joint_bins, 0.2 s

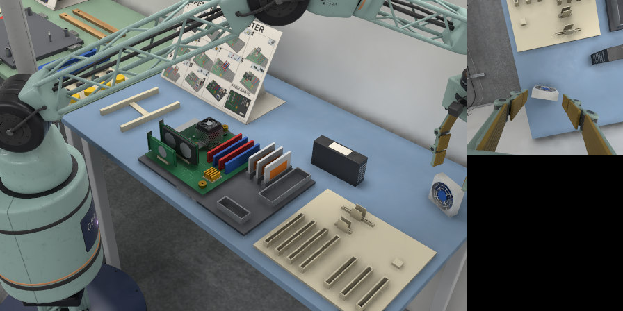R joints 1 58 51 0 71 -26, 1064 -15 902, 0 0 -100, -44 90 0, 95. Torso joints 20. Base. Camera 521 -1058 1744, 0 79 -61, 100 0 1

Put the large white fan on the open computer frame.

128 130 131 128 124 129 138 128 128 128 128
